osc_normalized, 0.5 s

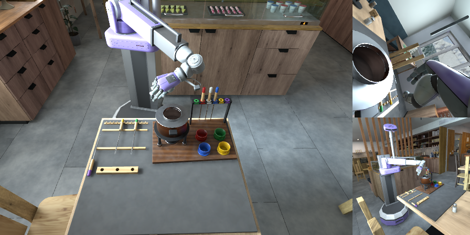R 555 315 250, 1 -54 -84, 77 -54 35, 26, tips 15 27 122, 23 68 122, 7 68 122, -9 31 78, -18 32 70. Base. Camera 1221 511 841, -68 -11 -72, -18 98 3

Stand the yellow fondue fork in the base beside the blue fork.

[0.071, -0.533, -0.397, 0.389, -0.224, -0.375, 0.45, 0.000, 0.000, 0.000, 0.000, 0.000, 0.000, 0.000, 0.000, 0.000, 0.000, 0.000, 0.000, 0.000, 0.000, 0.000, 0.000, 0.000, 0.000]
